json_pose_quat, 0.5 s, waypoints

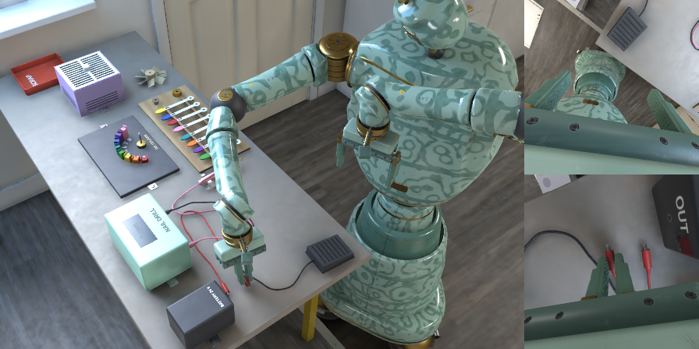R 599 -205 28, 13 19 -97, 87 -49 2, 11. L 347 -37 266, 0 0 -100, 0 -100 0, 110. Base. Camera 1240 245 1188, -59 -37 -72, -52 85 0
{"right": {"position": [0.599, -0.205, 0.028], "rotation": [0.051, -0.857, -0.502, -0.103], "gripper": 0.011}, "left": {"position": [0.347, -0.037, 0.266], "rotation": [0.000, -1.000, -0.001, 0.001], "gripper": 0.110}, "base": [0.000, 0.000, 0.000]}

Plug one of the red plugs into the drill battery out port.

{"right": {"position": [0.613, -0.196, 0.076], "rotation": [0.034, -0.937, -0.328, -0.114], "gripper": 0.000}}
